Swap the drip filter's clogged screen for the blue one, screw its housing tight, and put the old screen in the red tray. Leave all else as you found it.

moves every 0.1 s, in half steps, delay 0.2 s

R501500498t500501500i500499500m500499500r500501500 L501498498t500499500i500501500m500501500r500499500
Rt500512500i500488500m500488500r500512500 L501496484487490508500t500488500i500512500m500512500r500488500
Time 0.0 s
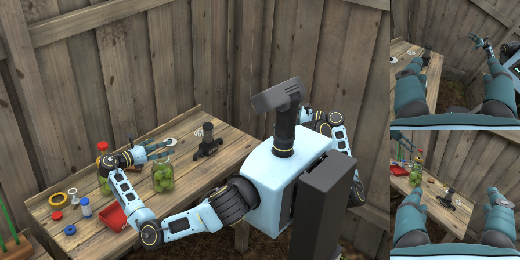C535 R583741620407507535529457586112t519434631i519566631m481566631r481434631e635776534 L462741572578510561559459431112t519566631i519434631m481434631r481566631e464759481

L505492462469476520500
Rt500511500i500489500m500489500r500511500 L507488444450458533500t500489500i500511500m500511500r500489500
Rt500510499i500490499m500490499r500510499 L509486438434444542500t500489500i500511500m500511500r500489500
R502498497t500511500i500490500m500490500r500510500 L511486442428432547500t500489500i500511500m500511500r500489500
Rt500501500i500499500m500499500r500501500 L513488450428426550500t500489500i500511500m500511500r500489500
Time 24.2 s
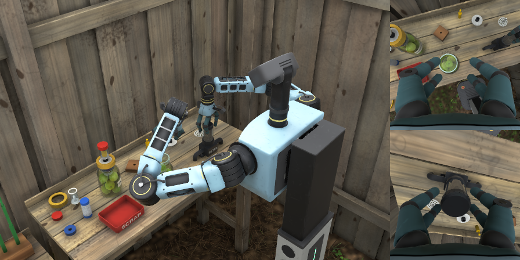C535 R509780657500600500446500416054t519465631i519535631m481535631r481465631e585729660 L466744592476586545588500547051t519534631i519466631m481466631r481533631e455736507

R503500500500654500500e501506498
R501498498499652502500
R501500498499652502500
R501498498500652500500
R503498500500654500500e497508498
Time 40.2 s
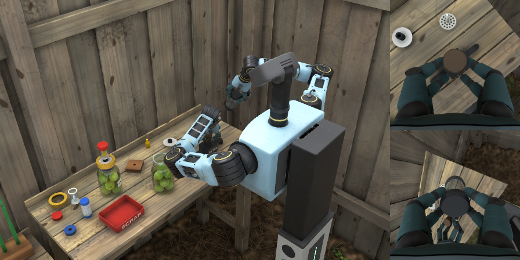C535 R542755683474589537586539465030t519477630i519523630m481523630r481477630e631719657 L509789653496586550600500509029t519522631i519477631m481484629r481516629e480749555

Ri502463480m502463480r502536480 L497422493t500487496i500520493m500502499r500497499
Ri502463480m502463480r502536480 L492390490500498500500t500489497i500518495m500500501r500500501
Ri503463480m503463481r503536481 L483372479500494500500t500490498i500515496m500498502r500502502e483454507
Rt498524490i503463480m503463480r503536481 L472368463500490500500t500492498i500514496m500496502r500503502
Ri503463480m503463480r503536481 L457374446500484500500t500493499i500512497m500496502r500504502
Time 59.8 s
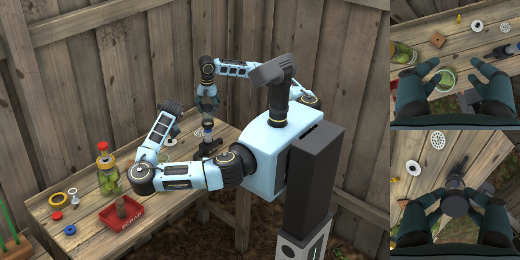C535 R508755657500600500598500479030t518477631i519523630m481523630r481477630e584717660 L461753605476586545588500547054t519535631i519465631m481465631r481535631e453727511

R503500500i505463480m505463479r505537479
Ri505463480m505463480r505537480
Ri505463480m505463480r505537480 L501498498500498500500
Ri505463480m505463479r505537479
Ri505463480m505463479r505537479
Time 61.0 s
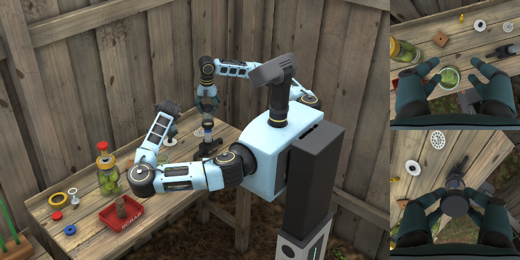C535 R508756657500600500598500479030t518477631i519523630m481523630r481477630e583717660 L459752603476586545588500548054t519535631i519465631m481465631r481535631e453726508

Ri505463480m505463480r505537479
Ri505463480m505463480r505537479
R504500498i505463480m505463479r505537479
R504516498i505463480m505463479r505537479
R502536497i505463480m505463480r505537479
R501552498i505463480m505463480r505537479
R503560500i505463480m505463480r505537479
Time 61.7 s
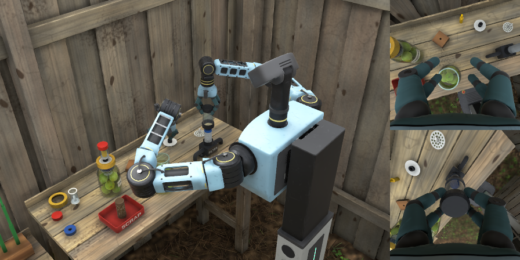C535 R509757657500600500598500479030t518477631i519523630m481523630r481477630e584718660 L459752603476586545588500547054t519535631i519465631m481465631r481535631e453726508

R503564500i505463480m505463480r505537479
R503564500i505463480m505463480r505537479
R501562498t499521493i505466483m505466482r505534482
R502558497t499524491i505463480m505463479r505537479
R502552497i505463480m505463479r505537479
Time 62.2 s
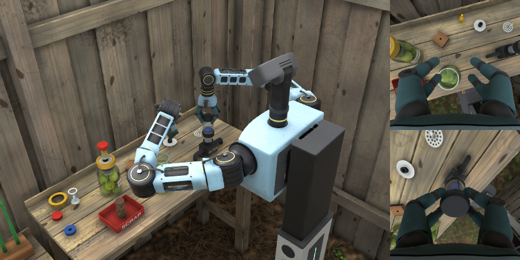C535 R509770657500600500598500479030t518477631i519523630m481523630r481477630e585723660 L459752603476586545588500547054t519535631i519465631m481465631r481535631e453726508

R503540500500504500500i505463480m505463480r505537479
R503524500500528500500t499519494i505470486m505470486r505530485e498506499
R503512500500558500500t499517495i505473488m505473488r505527487e498502499
R504504498500592500500i505473488m505473488r505527487e498502499
R503504500500618500500t499520494i505470486m505469486r505531485
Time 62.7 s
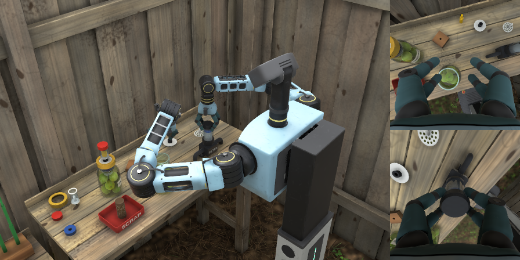C535 R509779657500600500596500472030t519476631i519523630m481524630r481477630e585727660 L459752603476586545588500547054t519535631i519465631m481465631r481535631e453726508

R503504500500634500500t499523492i504466483m504466483r504534483
R503504500500642500500t499525491i504463481m504463480r504537480
R503504500500646500500i504463481m504463480r504537480e498504499
R503504500500646500500i504463480m504463480r504537480
R503504500499646502500i504463480m504463480r504537480
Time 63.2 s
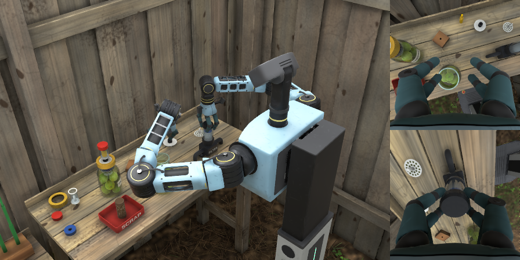C535 R509779657500600501542501409030t519476631i519523630m481523630r481477630e585728660 L459752603476586545588500548054t519535631i519465631m481465631r481535631e453726508

R503504500499646502500i504463480m504463480r504537480
R503504500499646502500i504463480m504463480r504537480
R503504500498644499500i504463480m504463480r504537480
R503504500500644500500i504463480m504463480r504537480e497508498
R503504500500646500500i504463480m504463480r504537480
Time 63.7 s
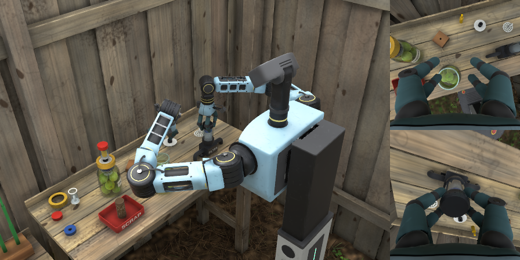C535 R508779657500600501452500412030t519476631i519523630m481523630r481477630e585730659 L459752603476586545588500547054t519535631i519465631m481465631r481535631e453726508

R503504500499646502500i504463480m504463480r504537480 L503498500
R503504500499646502500i504463480m504463480r504537480
R503504500500646500500i504463480m504463480r504537480e498504499
R503504500500646500500i504463480m504463480r504537480
R503504500500644500500i504463480m504463480r504537480
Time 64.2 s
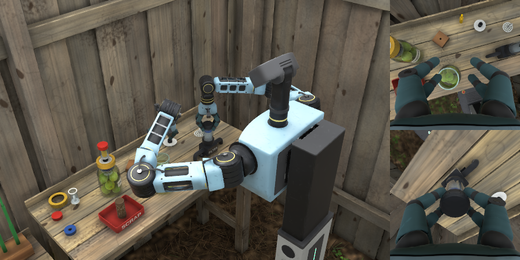C535 R508779657500600500400500506030t519476631i519523630m481523630r481477630e585731659 L459752603476586545588500547054t519535631i519465631m481465631r481535631e453726508

R503504500500644500500i504463480m504463480r504537480
R503504500500644500500i504463480m504463480r504537480
R503504500502646501500i504463480m504463480r504537480
R504504498502646501500i504463480m504463480r504537480e501510498
R503504500500646500500i504463480m504463480r504537480
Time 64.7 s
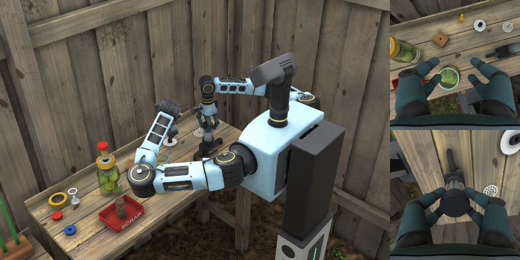C535 R509779657500600499453501588030t519476631i519523630m481523630r481477630e585733659 L459752603476586545588500547054t519535631i519465631m481465631r481535631e453726508

R503504500500646500500i504463480m504463480r504537480
R503504500500646500500i504463480m504463480r504537480
R503504500501646498500i504463480m504463480r504537480
R503504500500638500500i504463480m504463480r504537480e495510497
R503504500500600500500i504463480m504463480r504537480
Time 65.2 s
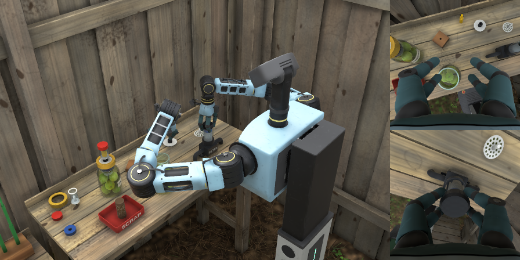C535 R509779657499600500552501585030t519476631i519523630m481523630r481477630e585735658 L459752603476586545588500547054t519535631i519465631m481465631r481535631e453726508

Ri504463480m504463480r504537480
Ri504463480m504463480r504537480
R503502500i504463480m504463480r504537480
Ri504463480m504463480r504537480
Ri504463480m504463480r504537480
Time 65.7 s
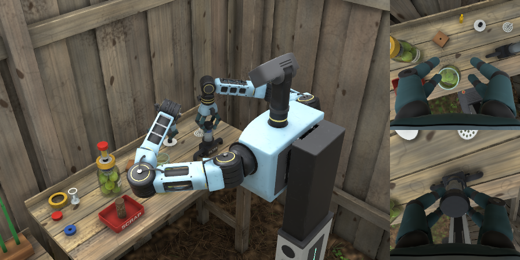C535 R509780657499600500588501547030t519476631i519523630m481523630r481477630e585737658 L459752603476586545588500547054t519535631i519465631m481465631r481535631e453726508

Rt499513496i503480492m503480492r503520492
R501500498t500499500i500499500m500499500r500499500
R501498498498498499500t500498500i500502500m500502500r500498500
R501498498498496499500t500496500i500504500m500504500r500496500
R501498498500480500500t500490500i500509500m500510500r500491500
R501498498500456500500t500489500i500511500m500511500r500489500
R503498500500424500500t500493500m500508500r500492501
R503498500500392500500t500498500i500504501m500503501r500496501
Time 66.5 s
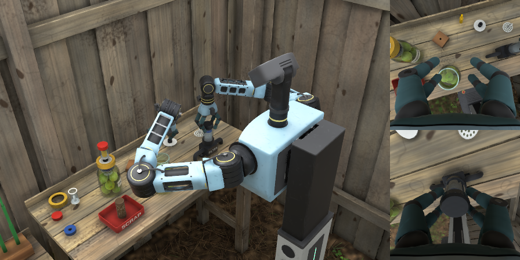C535 R509780657500600500587500550040t519471631i519528630m481528630r481472630e585737658 L459752603476586545588500547054t519535631i519465631m481465631r481535631e453726508

R503498500500370500500
R503500500500358500500r500501500e500486503
R503500500500354500500r500501500
R501498498500354500500
R501498498500354500500
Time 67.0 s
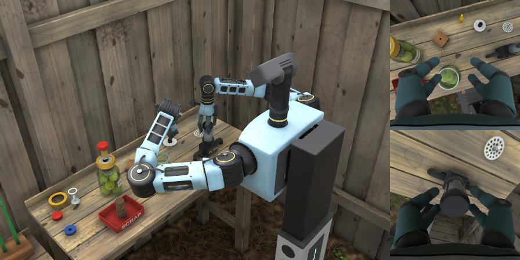C535 R509779657500600500531500595055t519465631i519536631m481535631r481464631e585735658 L459752603476586545588500547054t519535631i519465631m481465631r481535631e453726508

R501498498500354500500
R501500498500354500500e500486503
R503500500500352500500
R503498500500352500500
R501498498500352500500
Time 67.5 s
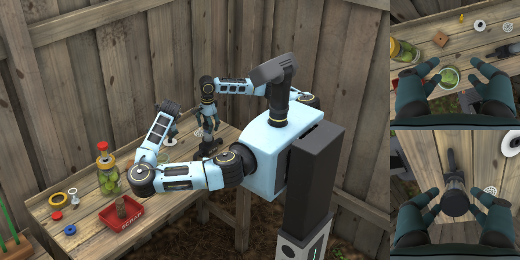C535 R509779657500600500433500574054t519465631i519535631m481535631r481465631e585733659 L459752603476586545588500547054t519535631i519465631m481465631r481535631e453726508

R501498498500354500500
R502500497500354500500
R504500498500354500500e499488502
R503500500500354500500
R503498500500352500500
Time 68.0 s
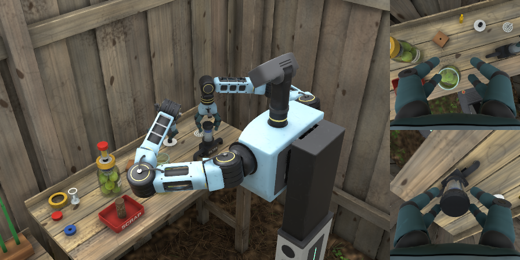C535 R508779657500600500402500479054t519465631i519535631m481535631r481465631e585731659 L459752603476586545588500547054t519535631i519465631m481465631r481535631e453726508

R501498498500352500500
R501498498500352500500
R501500498500354500500
R501500498500378500500e497490500
R503498500500424500500
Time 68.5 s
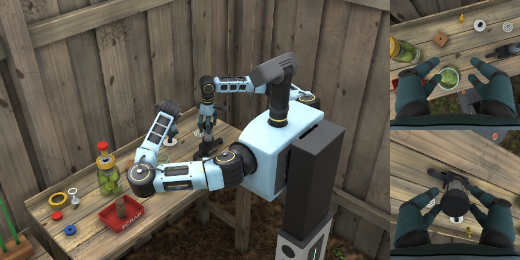C535 R509779657500600500460500408054t519465631i519535631m481535631r481465631e585729660 L459752603476586545588500547054t519535631i519465631m481465631r481535631e453726508

R503498500
R503498500502488501500
hold
hold
R501498498500502500500t500505500i500495500m500495500r500505500
